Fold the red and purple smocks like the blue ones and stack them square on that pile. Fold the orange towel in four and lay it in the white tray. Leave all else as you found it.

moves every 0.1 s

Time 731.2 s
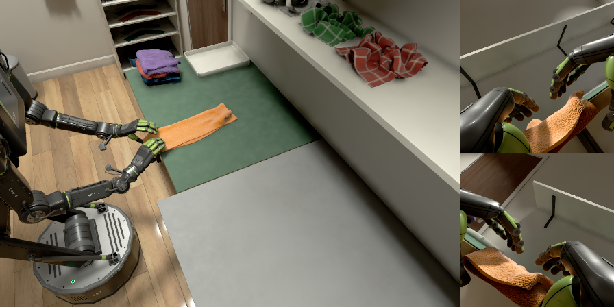C549 R421749471549550571529413541080t515499624i521594625m504594625r487595621l472594607e337721383 L412749490586550492450587504080t515501624i521406625m504406625r487405622l472406607e289719497

R507498503 L506498503
L502498501
hold
hold
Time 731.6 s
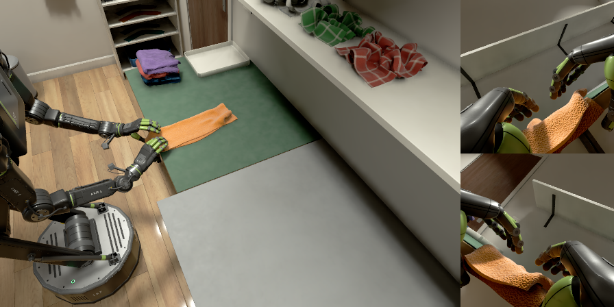C549 R423748472549550571529413541080t515499624i521594625m504594625r487595621l472594607e339721384 L414749491586550492450587504080t515501624i521406625m504406625r487405622l472406607e291719498

hold
R500499500 L500499500
hold
Rt500506500i500495500m500495500r500494500l500495502 Lt500495500i500505500m500505500r500504500l500505502
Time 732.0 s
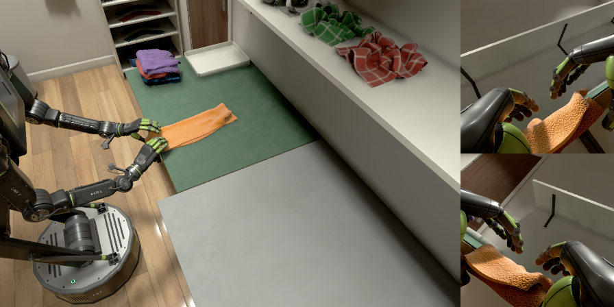C549 R423748472549550571529413541080t515499624i521594625m504594625r487594621l472594607e339721384 L414749491586550493450587504080t515501624i521406625m504406625r487405622l472406607e291719498

hold
Rt500506500i500495500m500495500r500494500l500495501 L499499499t500495500m500505500r500504500l500505502
Rt500506500i500495500m500495500r500495500l500495500 Lt500495500i500505500m500505500r500504500l500505500
Rt500506500i500495500m500495500r500495500l500496500 Lt500495500m500505500r500504500l500504500
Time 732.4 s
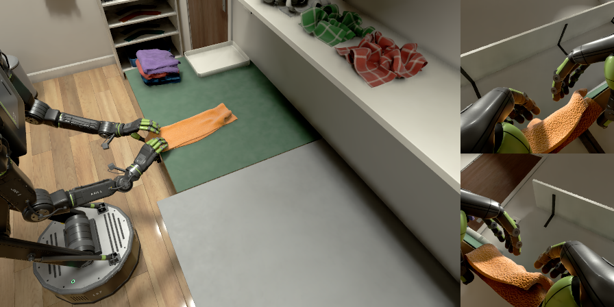C549 R423748472549550571529413541065t515507624i521586625m504587625r487586621l473586609e339721384 L414749491586550493450587504066t515494624i521413625m504413625r487411622l473414610e291719498

Rt500505500i500495500m500495500r500495500l500495500 Lt500496500i500505500m500505500r500504500l500503500
Rt500505500i500495500m500495500r500495500l500494500 Lt500496500i500505500m500505500r500505500l500504500
Rt500505500i500495500m500495500r500495500 Lt500496500i500505500m500505500r500505500l500505500
Ri500495500m500495500r500495500l500495500 Lt500496500i500505500m500505500r500505500
